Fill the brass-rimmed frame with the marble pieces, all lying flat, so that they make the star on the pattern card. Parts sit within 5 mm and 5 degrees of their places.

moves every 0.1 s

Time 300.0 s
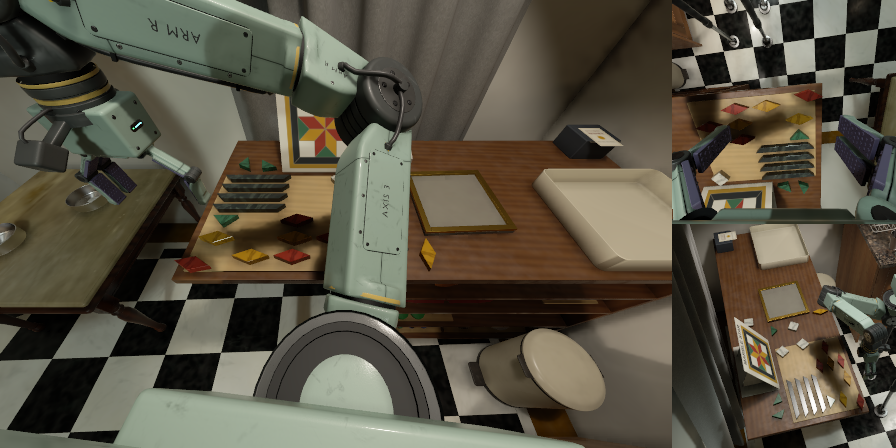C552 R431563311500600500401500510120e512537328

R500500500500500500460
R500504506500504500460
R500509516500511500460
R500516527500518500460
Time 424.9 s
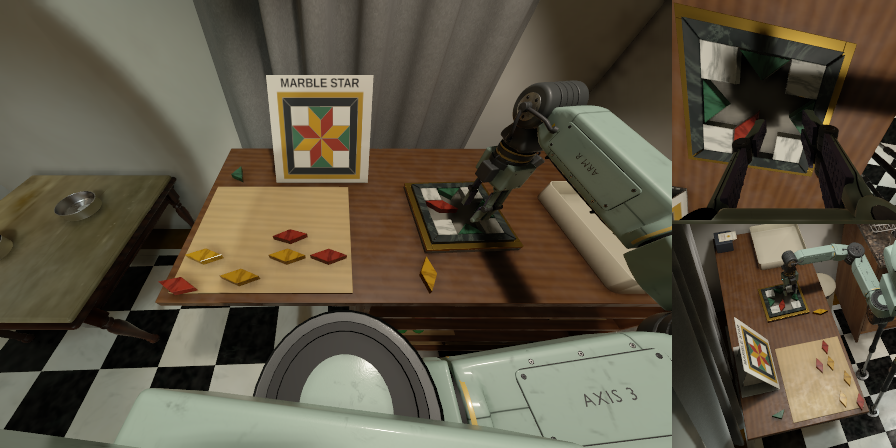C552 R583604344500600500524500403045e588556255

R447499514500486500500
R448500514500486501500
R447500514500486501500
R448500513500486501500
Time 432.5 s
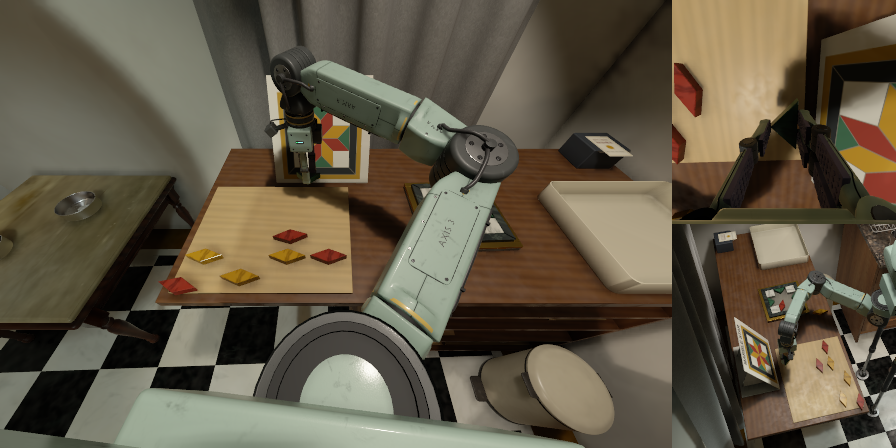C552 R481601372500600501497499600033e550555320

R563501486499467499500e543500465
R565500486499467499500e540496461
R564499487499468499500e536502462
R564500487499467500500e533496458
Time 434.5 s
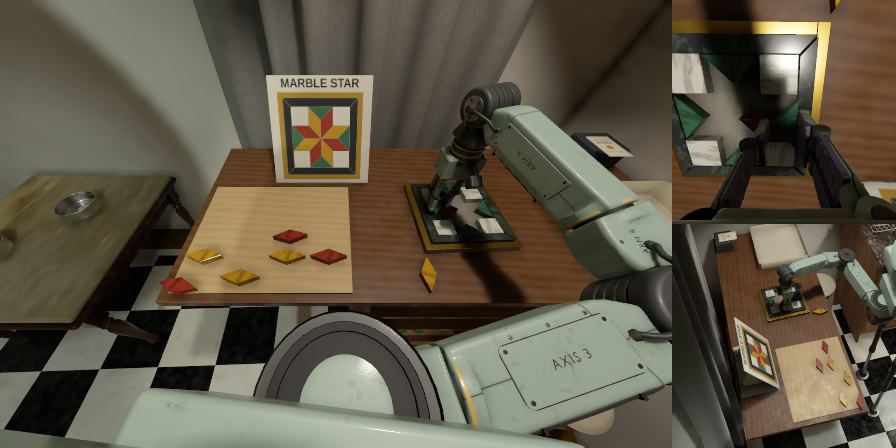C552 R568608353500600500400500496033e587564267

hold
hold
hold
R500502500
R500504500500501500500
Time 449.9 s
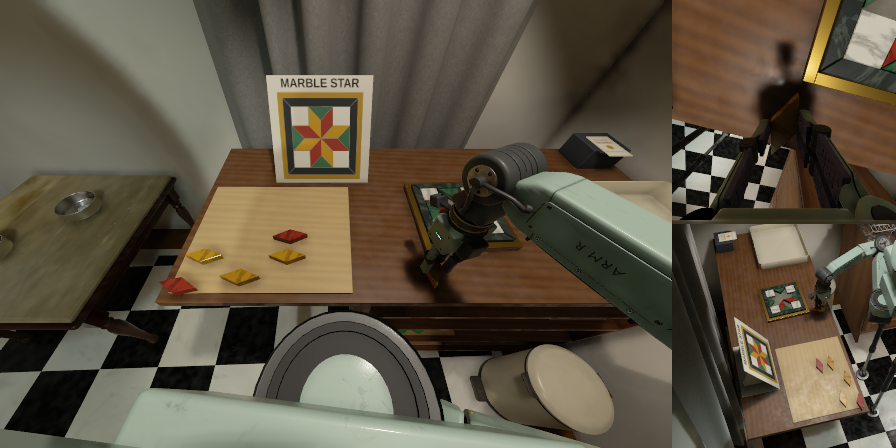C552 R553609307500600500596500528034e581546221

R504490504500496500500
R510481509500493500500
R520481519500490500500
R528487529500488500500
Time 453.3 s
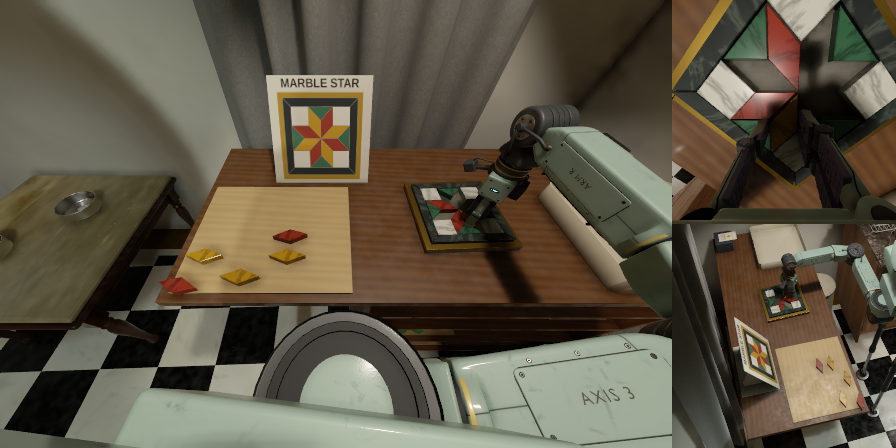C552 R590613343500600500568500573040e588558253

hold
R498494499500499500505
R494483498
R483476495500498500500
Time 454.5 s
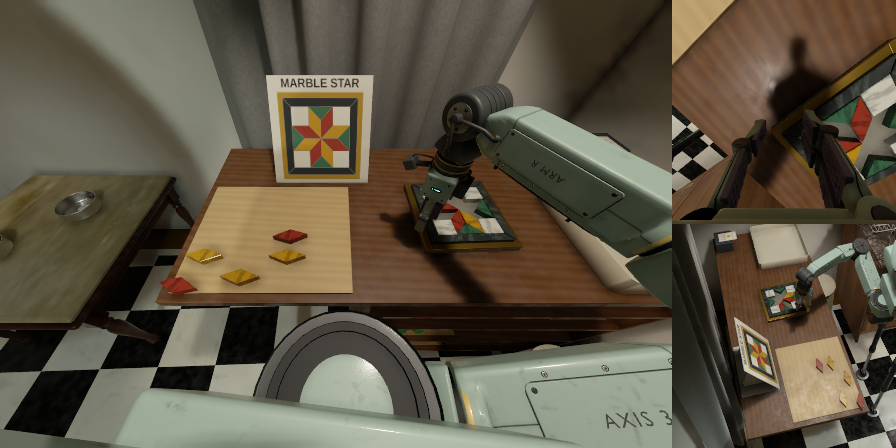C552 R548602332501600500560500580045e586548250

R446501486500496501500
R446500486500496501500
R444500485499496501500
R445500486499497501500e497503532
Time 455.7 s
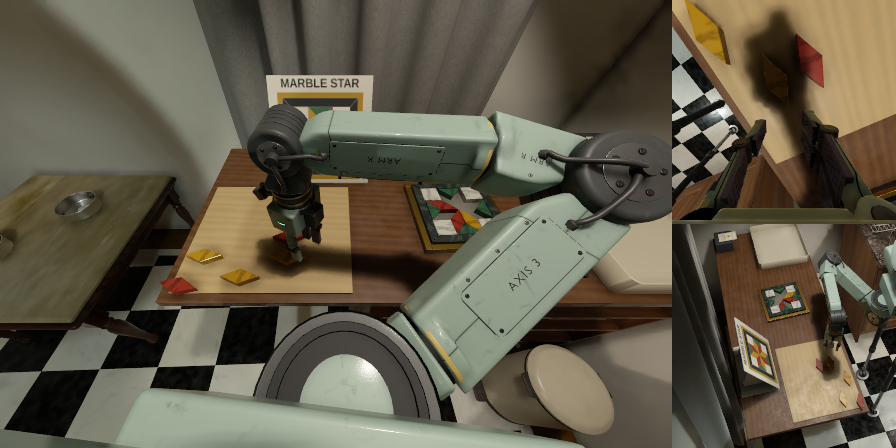C552 R478602314501600500546500589045e567543299

R445500486500497501500e452505553
R447500486500496501500e448504547
R447501486500496501500e445497539
R452504488500497501500e448499531
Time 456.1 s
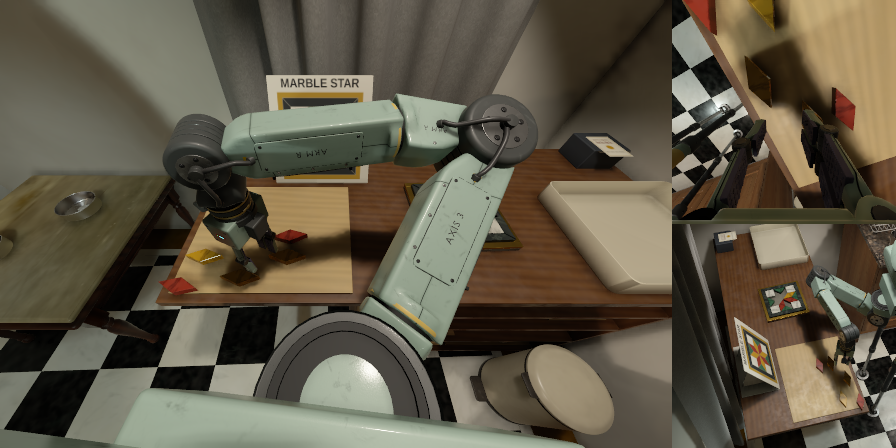C552 R455602307501600500542500591045e544543319

R459508489500497501500e453511528
R472511493e468513519
R487513497500499501500e485509509
R497511500
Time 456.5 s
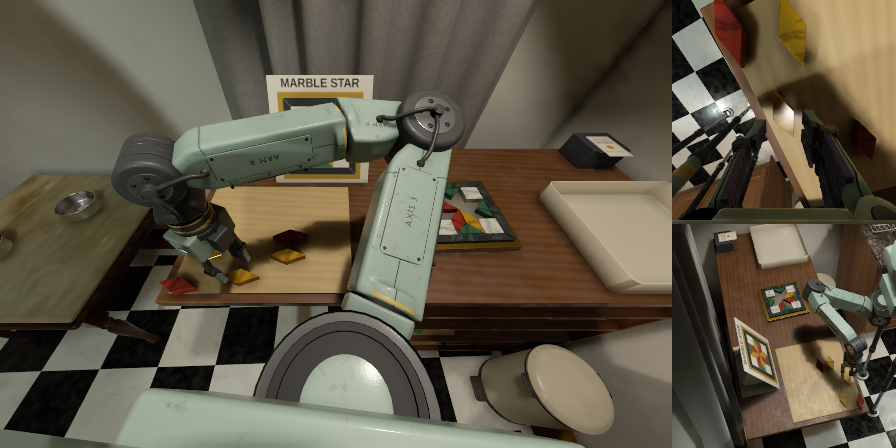C552 R443606304500600500539500592045e530547328

R500507500
R500504501
hold
R500500500
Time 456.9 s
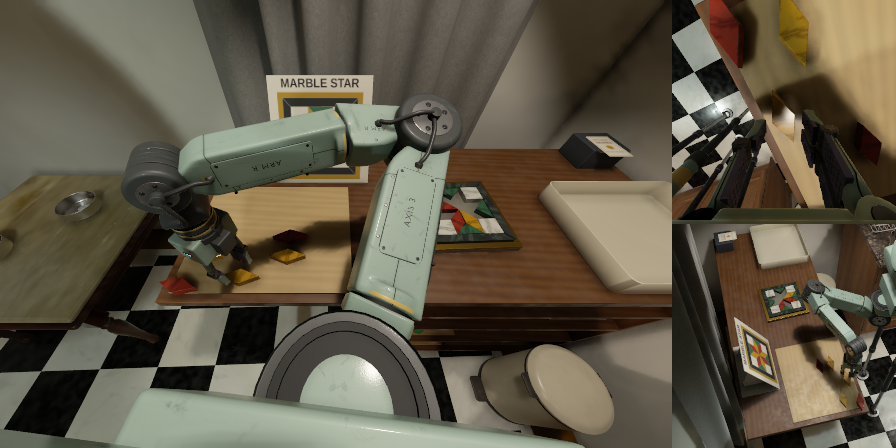C552 R442608304500600500539500592045e530548328

hold
hold
R500507500
R501514500
R501517499
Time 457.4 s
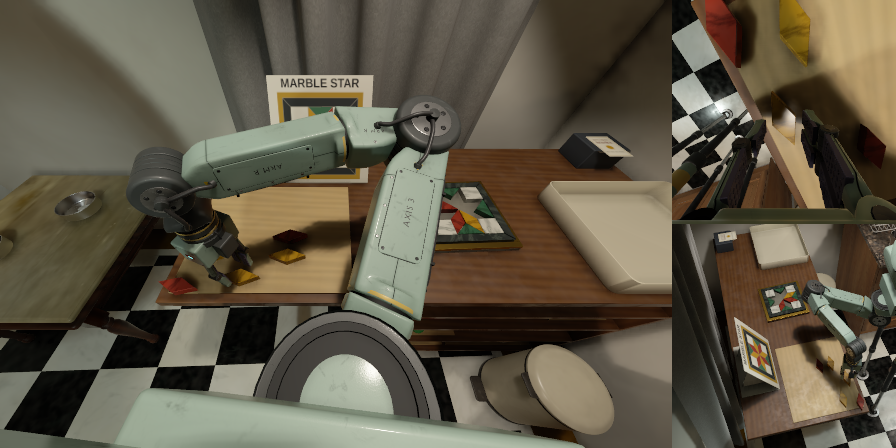C552 R443611304500600500539500592045e530549328

R500514499
R500509500
R500504501
R500502500
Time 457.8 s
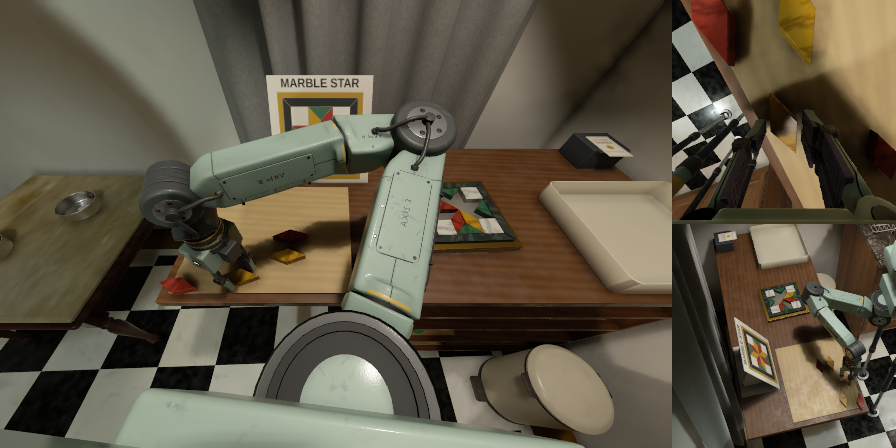C552 R443616304500600500539500592045e530551329

hold
hold
R500500500500500500460
R500500500500500500460
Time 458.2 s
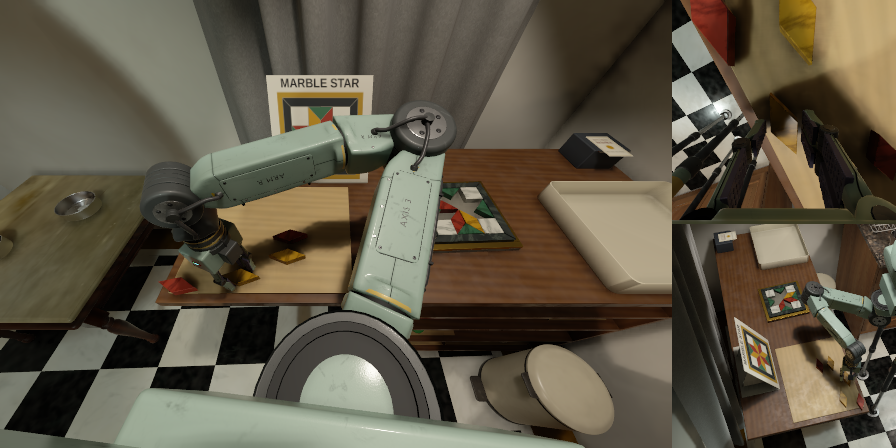C552 R443616304500600500539500592044e529551329

R500500500500500500460
R500500500500500500460
hold
hold
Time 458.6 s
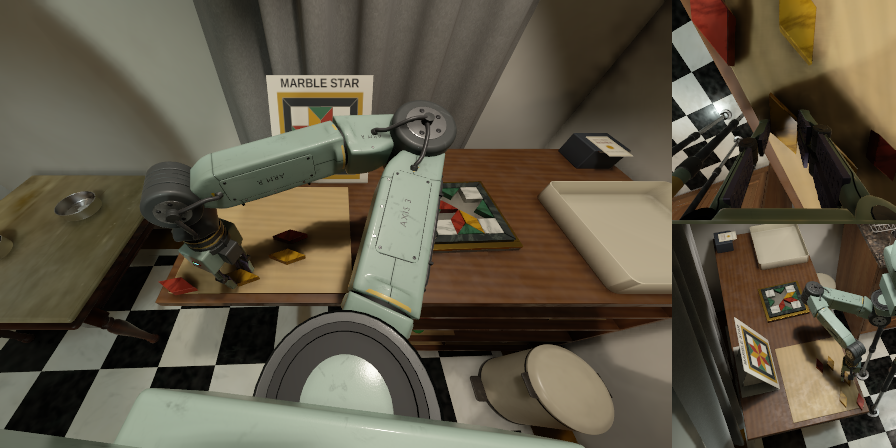C552 R443616304500600500539500592034e529551329

R500499500
R500494500
R500488500
R500485500
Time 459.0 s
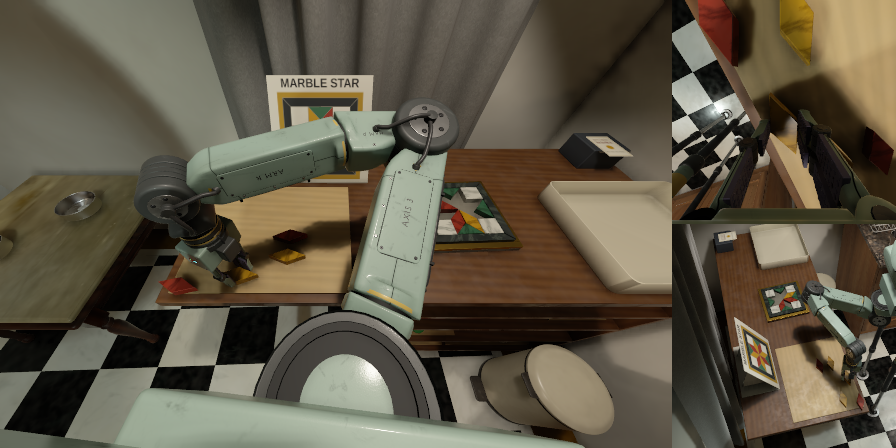C552 R443612304500600500539500592034e530550328

R500485501
R500489500
R500493500
hold
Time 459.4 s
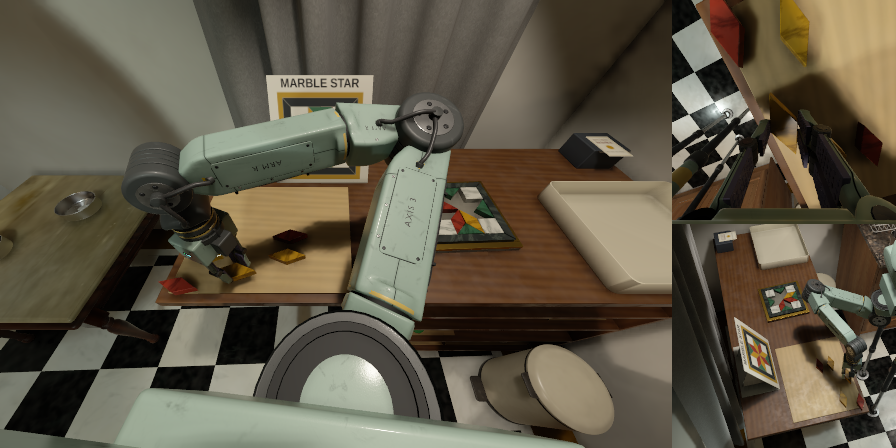C552 R443608304500600500539500592034e530547328

hold
hold
R507491502500499500500
R515482505500498500500
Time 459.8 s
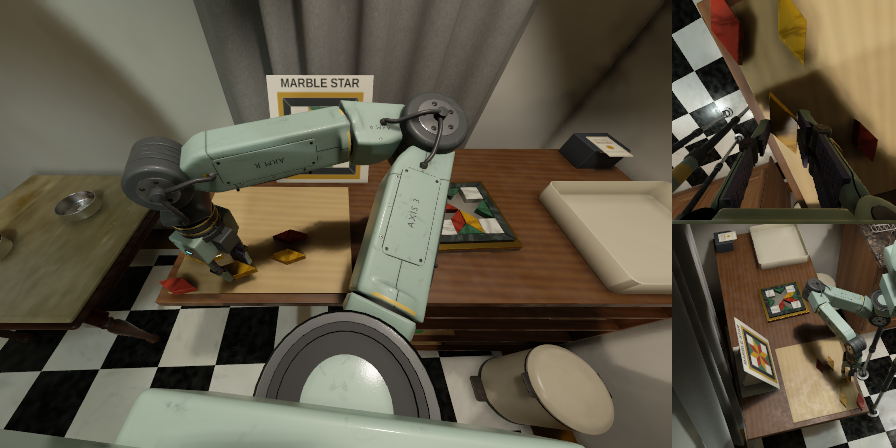C552 R445606305500600500538500593034e531547327

R529482510500497500500
R541488514500496499500
R548495516499495499500e550521478
R551498518500495499500
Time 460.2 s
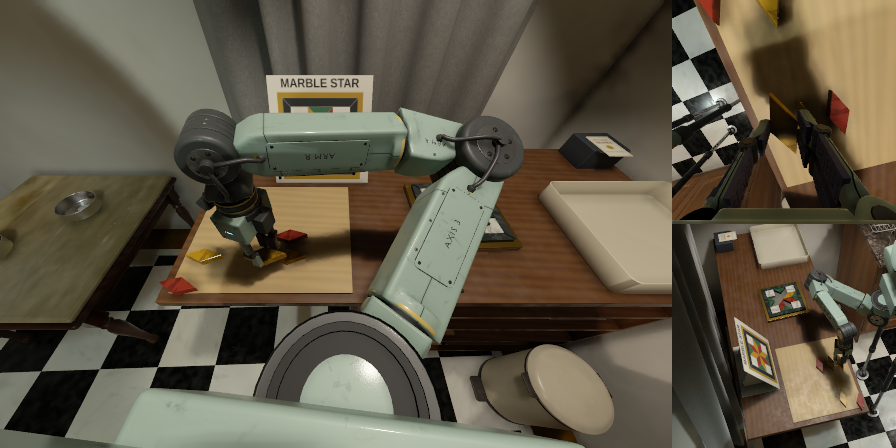C552 R462601311499600500532501595034e549552319

R552500518500495499500e550512463
R553500518500495499500e548505456
R551500517500495499500e542500453
R551501518500495499500e536499452
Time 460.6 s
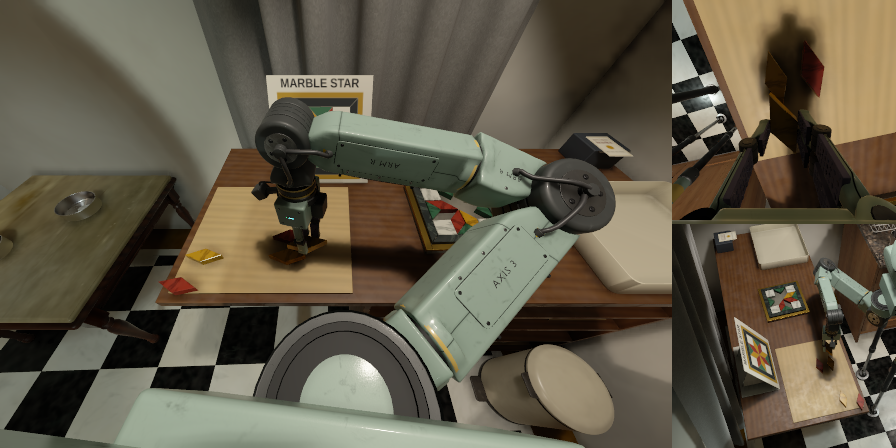C552 R485601318500600500524500597034e570556301

R552500518500496499500e532497450
R552499518500496500500e527498451
R552500518500495500500e521495453
R552500518500495499500e516496458
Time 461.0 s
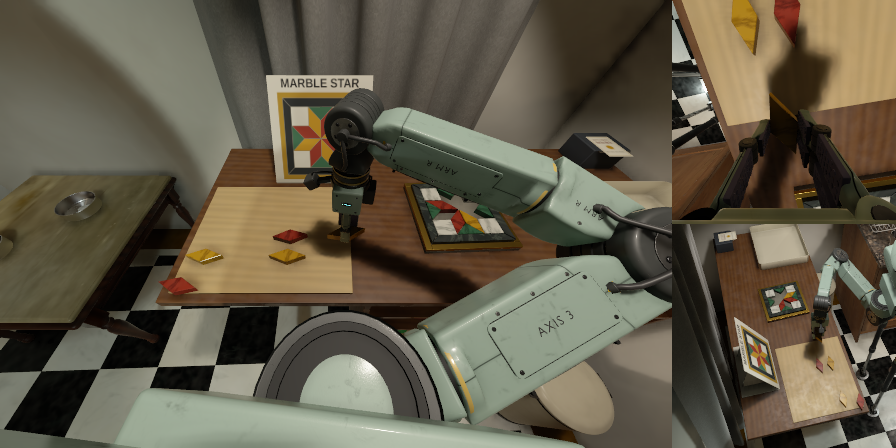C552 R507601326499600499518501598034e582555280

R552500518501495499500e512500464
R551500517500495499500e508494467
R552500518500496499500e506495472
R553499518500496499500e506504479
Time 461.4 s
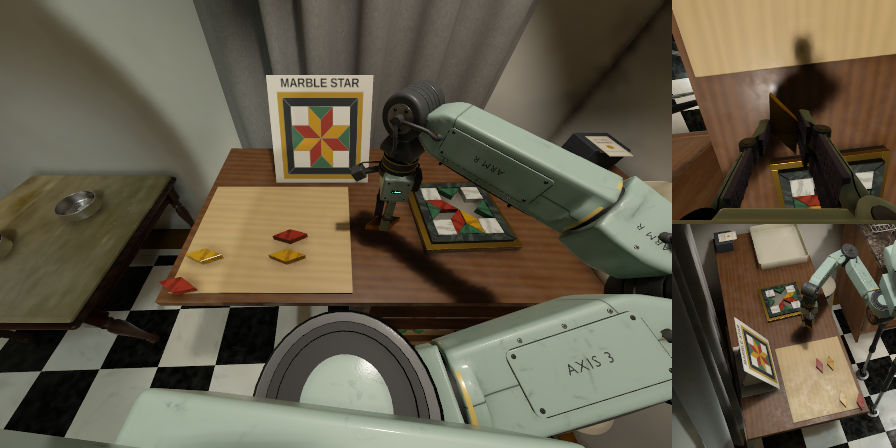C552 R530601334499600499511501599034e586554266

R552500518501495499500e505506483
R552500519501495499500e501493484
R551500518500495499500e500491488
R551499518500495499500
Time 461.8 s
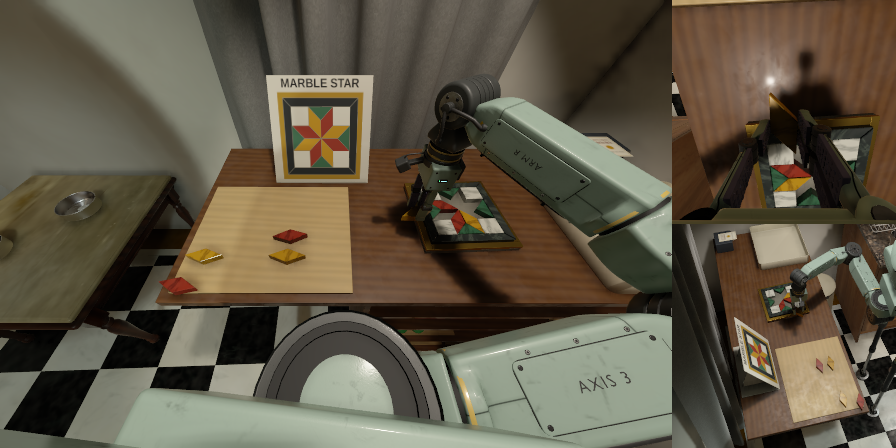C552 R552601341500600499503501600034e587554259

R551500518500495499500
R549502518501496499500
R541507515501496499500
R531512512500497499500
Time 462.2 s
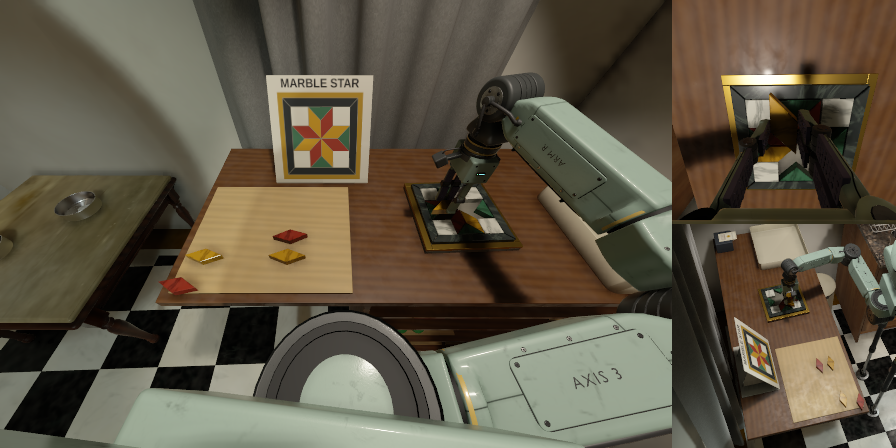C552 R572603348500600500497500600034e587557260

R516513507
R504512503
R499509501
R499505501
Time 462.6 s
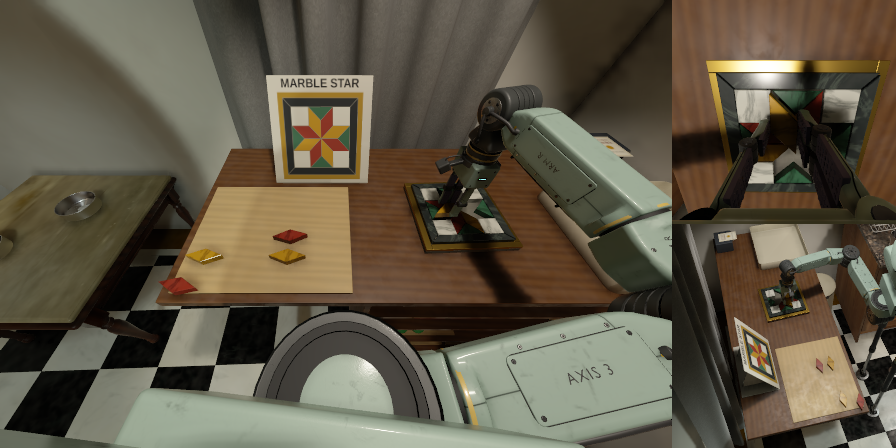C552 R574608349500600500497500600034e588559261

R499502500
hold
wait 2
R500502500500499501500
R500505500
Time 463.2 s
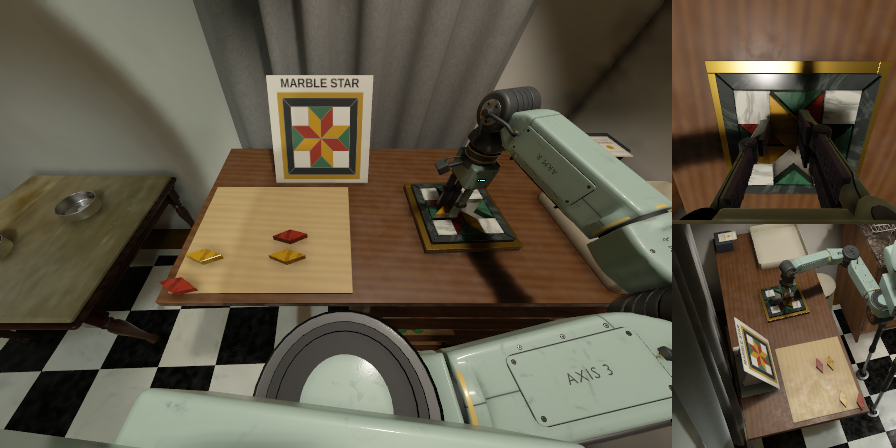C552 R574609349500600500496500600034e588560261

R500506500500499500500
R500506500
R500506500
R500506500500501500500
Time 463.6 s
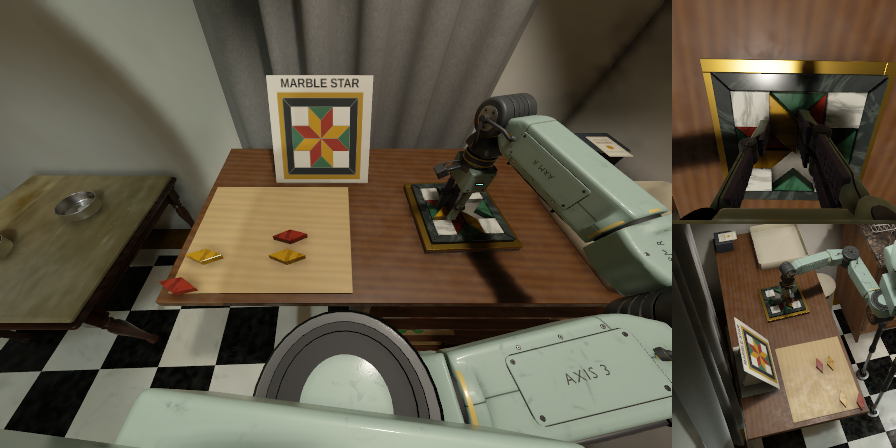C552 R574611349500600500495500600034e588561261

R500505500
R499503500
hold
hold
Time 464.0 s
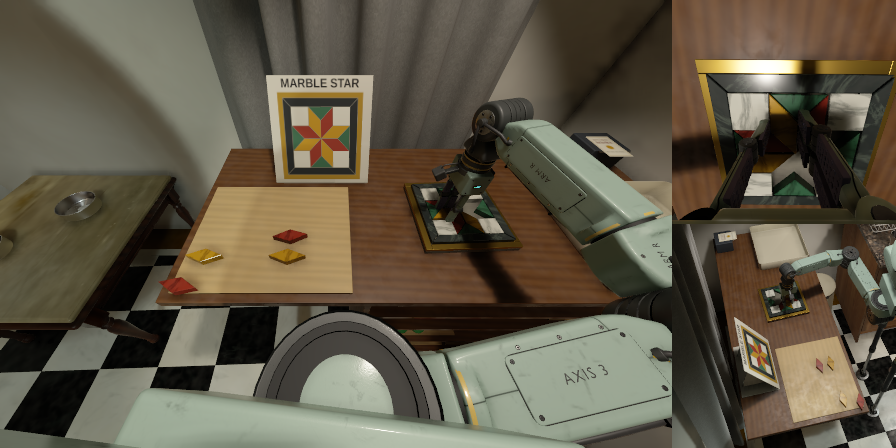C552 R574613349500600500496500600034e588562261

hold
R500500500500500500515
R500500500500500500506
hold
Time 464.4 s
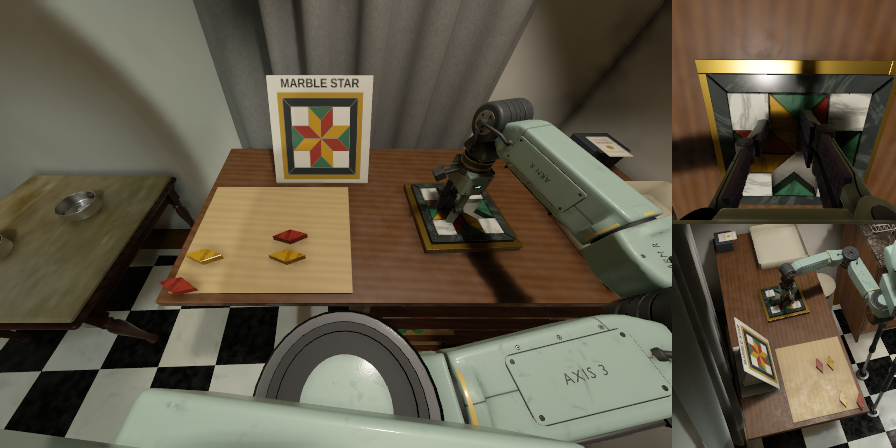C552 R574613349500600500496500600040e588562261

hold
R499494500500501500504
R495484499
R485477498501502500500
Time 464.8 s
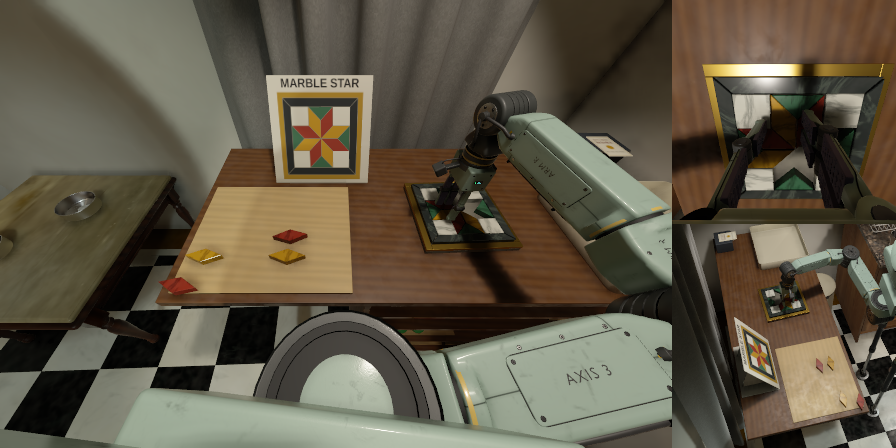C552 R572609349500600500497500600044e588560261

R470477495500503500500
R459482494500504500500
R452490493500504500500
R450495492500505500500
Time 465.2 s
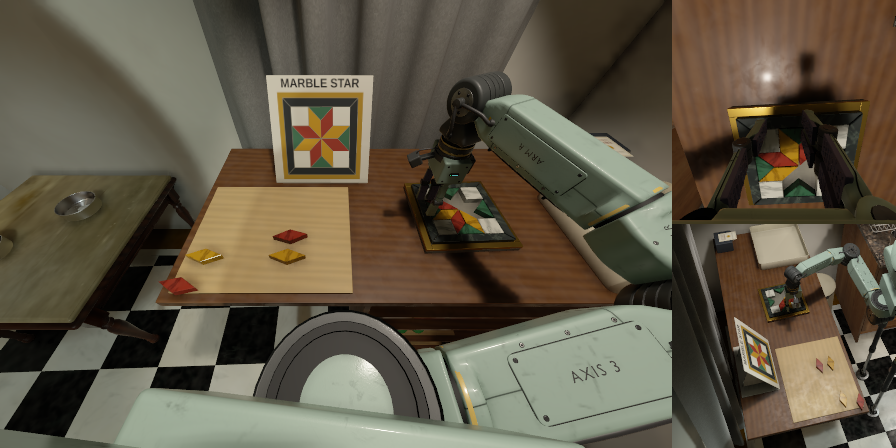C552 R554602346501600501503499600044e587555262

R448498492499505501500
R447500492499505501500
R447501492500504501500
R447500492500504501500
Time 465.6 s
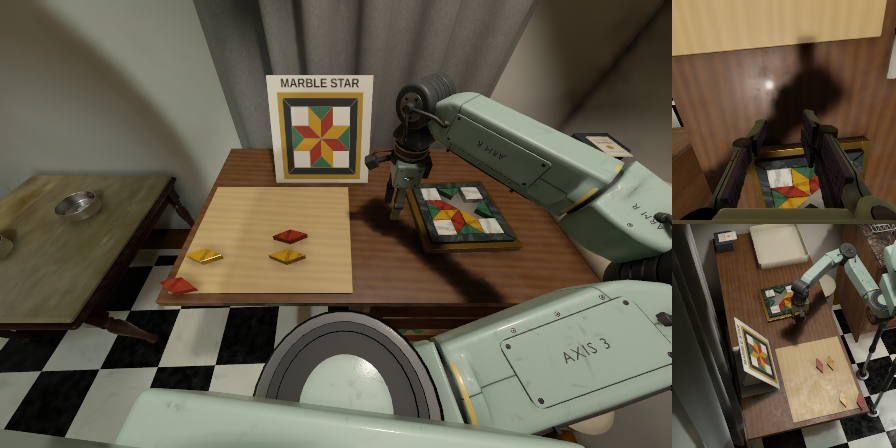C552 R531602342500600500510500599044e584551268

R448500492500504501500
R449500492500505501500
R449500492500505501500
R449500493500504501500
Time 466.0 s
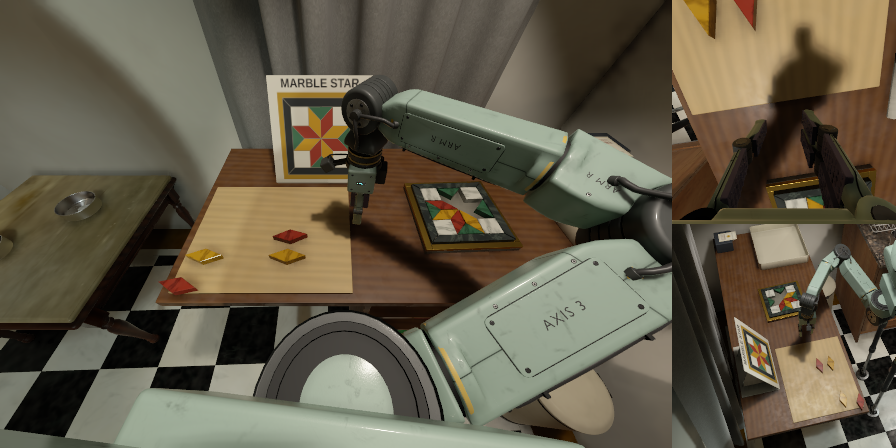C552 R509602339500600500517500599044e579546279

R449500493500504500500e482496535
R448500492500504501500e479504540
R448500492500504501500e476499538
R449501492500504501500e473502539
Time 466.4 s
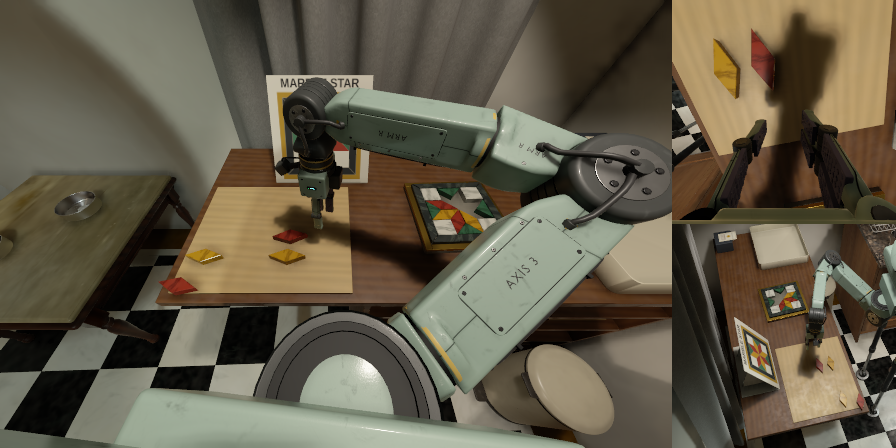C552 R487602336501600500523500597044e570544295

R450501493500505501500e470506540
R457505494500504501500e473503532
R466509495500503501500e476499523
R477511496500502501500
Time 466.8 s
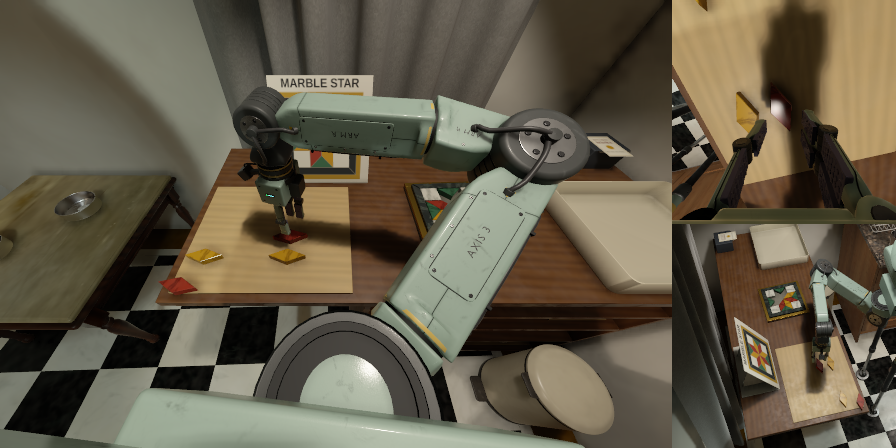C552 R469604333500600500529500596044e558545309

R490512498
R498510500
R501507500500500500500
hold
